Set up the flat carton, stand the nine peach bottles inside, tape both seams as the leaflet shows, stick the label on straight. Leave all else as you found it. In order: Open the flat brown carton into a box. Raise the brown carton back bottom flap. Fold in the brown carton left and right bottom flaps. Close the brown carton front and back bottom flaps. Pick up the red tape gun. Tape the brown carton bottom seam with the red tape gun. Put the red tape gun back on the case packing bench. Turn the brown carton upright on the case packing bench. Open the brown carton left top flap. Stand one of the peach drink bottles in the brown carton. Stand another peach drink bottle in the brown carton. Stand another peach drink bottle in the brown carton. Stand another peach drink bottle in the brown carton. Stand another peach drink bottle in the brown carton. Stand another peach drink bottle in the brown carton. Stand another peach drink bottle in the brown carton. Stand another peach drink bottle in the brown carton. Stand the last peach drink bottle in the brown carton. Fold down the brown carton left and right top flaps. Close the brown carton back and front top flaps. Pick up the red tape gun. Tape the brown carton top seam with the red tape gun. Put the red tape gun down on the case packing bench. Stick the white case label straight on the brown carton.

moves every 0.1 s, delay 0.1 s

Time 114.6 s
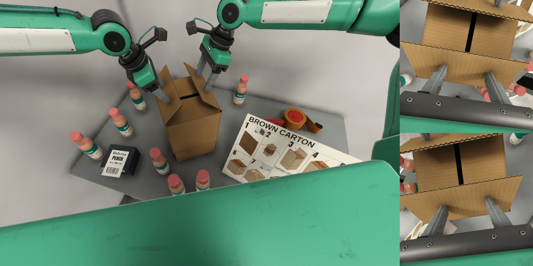C559 R504604365466593488465500594070e609539337 L472604353533593513535500406070e375531302 E490558

hold
R494508496 L505507500501500499500
R488514494499500501500e491507506 L511514503501500498500
R482515492499500502500e485505508 L517515505
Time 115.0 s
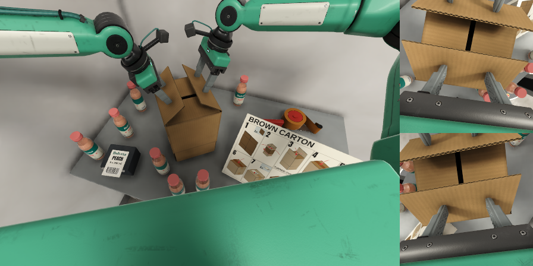C559 R502606365466593487465500594070e608540338 L474606354534593513535501406070e376531303 E490558

R479512492 L521512507500500499500
R485512493500500501500 L516512504501500498500
R494514496500500502500 L507514501
R498511498 L502510499
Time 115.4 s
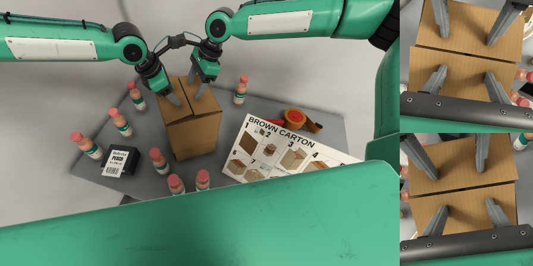C559 R496612362464592486465500594070e602542340 L480612356536592514535500406070e381535308 E490558

hold
hold
hold
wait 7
R500494499501500500481 L499493498500500500486
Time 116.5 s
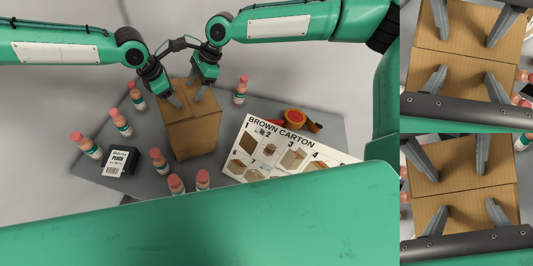C559 R496613362463592486465500594070e603544341 L481613357536592514535500406070e381536308 E490558

R503487500501500499500 L497486497500500501500e499491497
R512484504 L487485494e494490492
R523485507501500499500 L477486490500500502500
R527480509501500498500e518493490 L473480489
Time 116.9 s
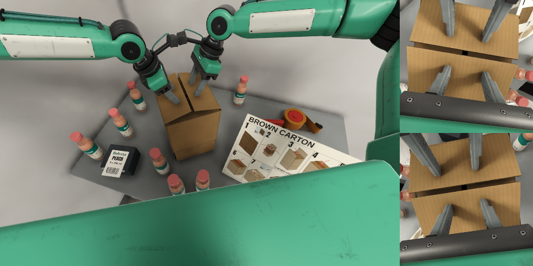C559 R498609363464592486465500594051e604541339 L478609355536592513535500406056e380533306 E490558

R524474509500500501500e518491489 L472473491498499502500
R512476508495500512500 L461473498492495507500
R501482508490499523500 L449477506486491512500
R496486509489499529500 L444479511483489514500e501484494
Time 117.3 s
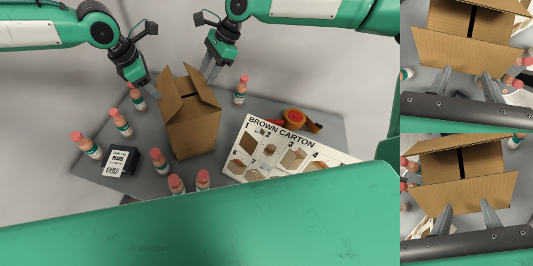C559 R507599367458589484465500594051e614541335 L464599353530595510538497408056e372528298 E490558

R496485510488500530500 L442478512483488515500e506482498
R496483509488500530500 L442477511484488517500e510484502
R496482508489499531500 L442477509485488518500e513486505
R497481509489500531500e499558495 L441476509486488519500e515486507
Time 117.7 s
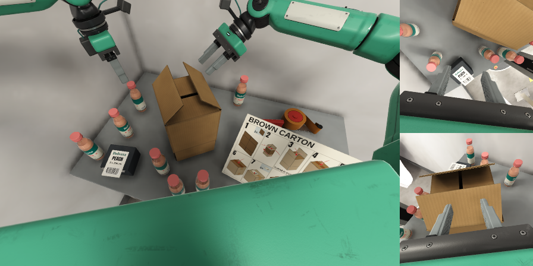C559 R505593371425559470464501593051e621557331 L439589358509599489556486418056e372522295 E490558

R498482509489500529500e493564495 L445477510488488518500e516488509
R500490506493500518500e492542497 L466486506493493512500
R500497502497500507500 L488494501
hold
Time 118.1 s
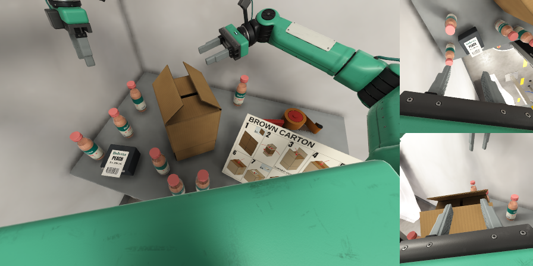C559 R504586375409523464463500593051e620578328 L418580362490596472571487430056e377517296 E490558

L499499498
R499499498
hold
R499500499 L500501500
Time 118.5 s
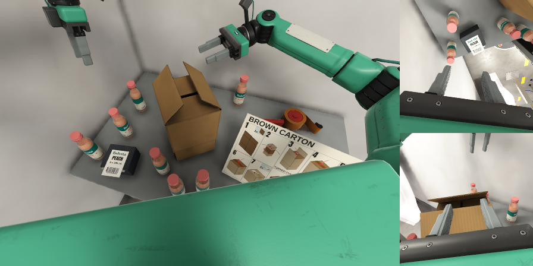C559 R504585375409521464463500593051e620579329 L418580362489595472571488430056e377516297 E490558

R499500497 L500501500
R499499497
hold
hold
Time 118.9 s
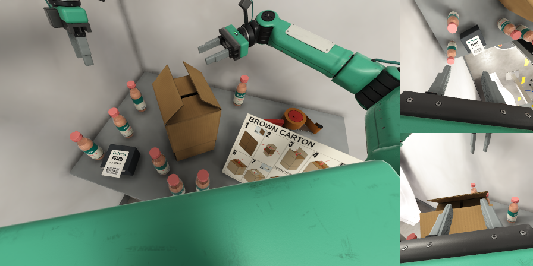C559 R504586375409521464463500593051e620579328 L418581362488595472571488430056e378516297 E490558

hold
B500499497
B498495486
B496489470
B494483455
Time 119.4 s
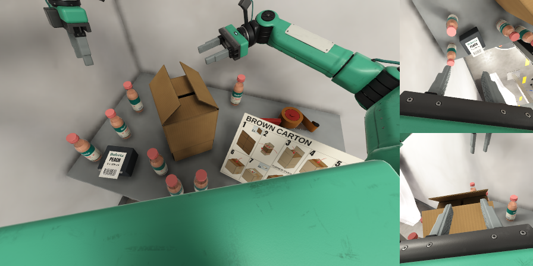C559 R504586375409521464463500593051e620579330 L418581362489595472571488430056e378516295 E490558

L506497499 B493479443
B491476437
B491476437
B492479442
